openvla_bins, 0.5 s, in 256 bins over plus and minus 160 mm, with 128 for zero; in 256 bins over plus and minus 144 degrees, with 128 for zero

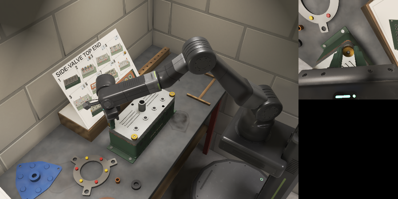R -167 105 1289, 0 70 71, -40 -65 64, 27. Base. Camera 1149, 0 -70 -71

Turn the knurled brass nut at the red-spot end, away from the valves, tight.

128 128 128 128 129 129 92 128 128 128
